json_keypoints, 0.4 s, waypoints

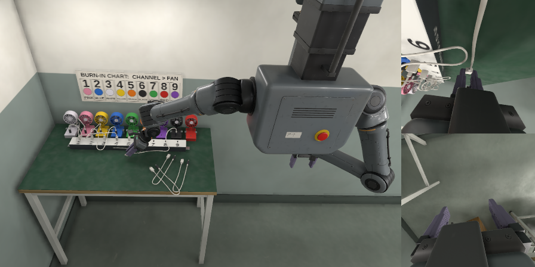R 219 -235 126, 0 0 -100, 0 -100 0, 94. L 386 667 54, -5 65 -76, -99 -12 -3, 15. Base. Camera -762 420 1133, 77 -9 -63, -7 -100 7
{"right": {"points": [218.9, -234.9, 246.5, 219.1, -177.8, 126.5, 219.1, -291.8, 126.4]}, "left": {"points": [392.1, 588.5, 144.6, 368.3, 664.4, 53.2, 402.8, 668.8, 54.4]}, "base": [0.0, 0.0, 0.000]}

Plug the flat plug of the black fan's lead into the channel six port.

{"right": {"points": [218.7, -234.7, 246.4, 218.9, -177.6, 126.5, 218.8, -291.6, 126.4]}, "left": {"points": [396.4, 605.9, 184.3, 368.5, 655.9, 78.4, 387.0, 663.7, 79.1]}}
